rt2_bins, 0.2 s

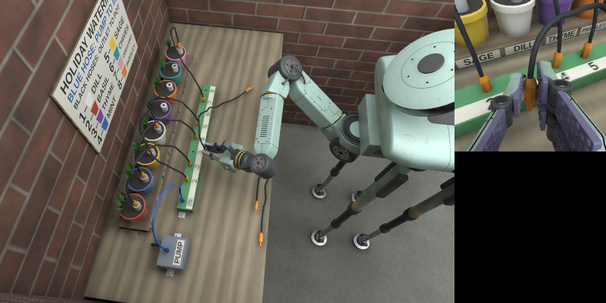R 743 107 106, 81 -37 -46, -41 -91 1, 14. Base. Camera 601 621 1131, 6 -45 -89, -99 -13 0

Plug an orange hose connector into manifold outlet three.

0 145 122 125 117 105 140 255 128 128 128
